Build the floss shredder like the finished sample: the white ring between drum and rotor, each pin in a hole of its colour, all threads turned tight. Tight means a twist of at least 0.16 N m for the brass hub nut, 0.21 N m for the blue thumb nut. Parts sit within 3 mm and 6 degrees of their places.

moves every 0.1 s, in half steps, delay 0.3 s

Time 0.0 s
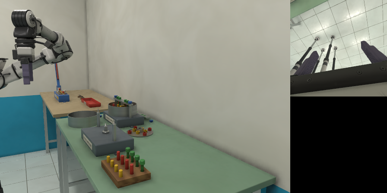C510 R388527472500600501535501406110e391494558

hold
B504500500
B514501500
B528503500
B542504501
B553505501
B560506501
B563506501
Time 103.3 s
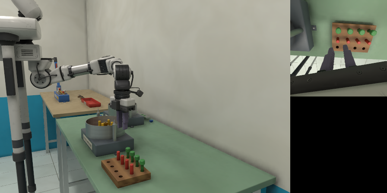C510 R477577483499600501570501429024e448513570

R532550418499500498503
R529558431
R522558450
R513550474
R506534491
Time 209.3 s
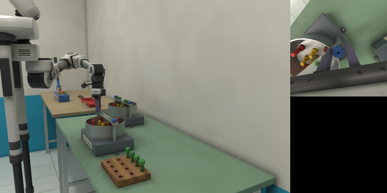C510 R432579576500600500489500599035e376508645

R500500500500392500500e501514504
R500500500500392500500
R500500500500398500500
R500500500500434500500
R500500500500474500500
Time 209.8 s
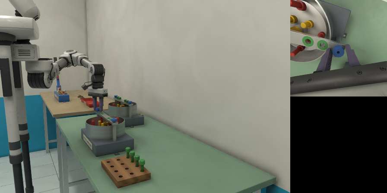C510 R432579576500600500411500546035e376504644

hold
R500500500500500500480
hold
hold
hold
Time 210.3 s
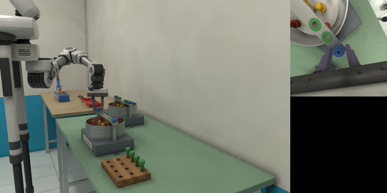C510 R432579576500600500400500499035e375500643

hold
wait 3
R502500501500508500500
R500500500500544500500
R500500500500584500500
R500500500500604500500e503538511
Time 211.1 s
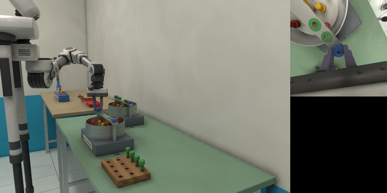C510 R432579576500600500400500499025e375500643

R500500500500608500500
R500500500501608498500
R500500500501610498500
R498500501501610498500
R498500501499610498500
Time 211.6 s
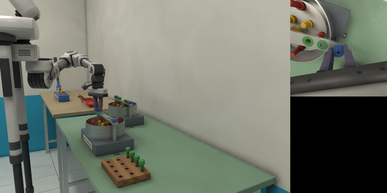C510 R432579576500600500422500563025e376507645

R498500501498608499500
R498500501498608499500
R498500501498610499500
R497500503498610499500
R497500503498610499500
